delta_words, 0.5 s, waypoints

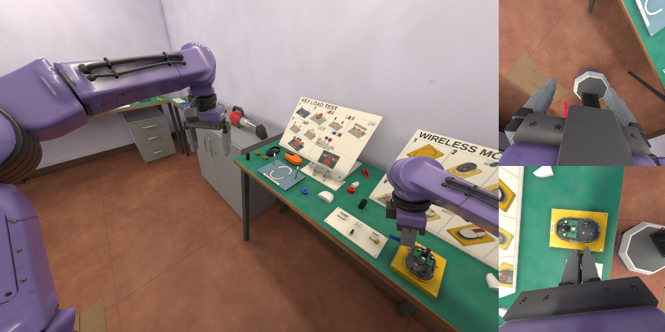R 432 432 246, 30 93 -21, -58 0 -82, 9. L -116 254 430, 0 100 0, 97 0 -22, 94. Base. Camera 1336, 0 60 80, 100 0 0

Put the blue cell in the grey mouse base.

R right 26 down 2 near 18 ccw 55 close 9 L left 1 near 1 B500500500
